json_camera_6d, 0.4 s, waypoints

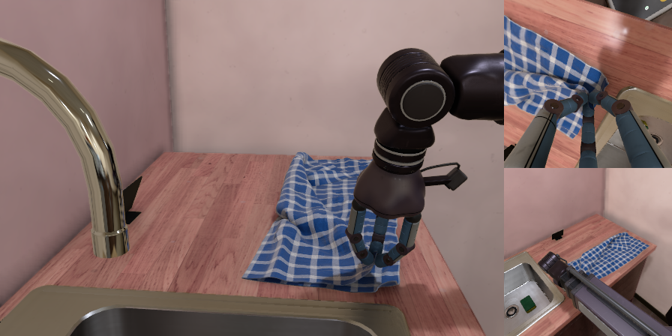R 170 117 670, -3 84 55, -32 51 -80, 2, tips 0 -8 148, 8 4 148, -8 5 149. Camera 369, -1 -95 -30
{"arm": {"position": [0.170, 0.117, 0.670], "rotation": [0.948, 0.199, -0.247, -0.315, 0.511, -0.800], "gripper": 0.002, "thumb": [0.000, -0.008, 0.148], "index": [0.008, 0.004, 0.148], "middle": [-0.008, 0.005, 0.149]}}

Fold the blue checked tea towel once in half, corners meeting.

{"arm": {"position": [0.175, 0.121, 0.670], "rotation": [0.950, 0.175, -0.259, -0.312, 0.460, -0.832], "gripper": 0.000, "thumb": [0.000, 0.004, 0.142], "index": [-0.006, -0.004, 0.140], "middle": [0.008, -0.005, 0.139]}}
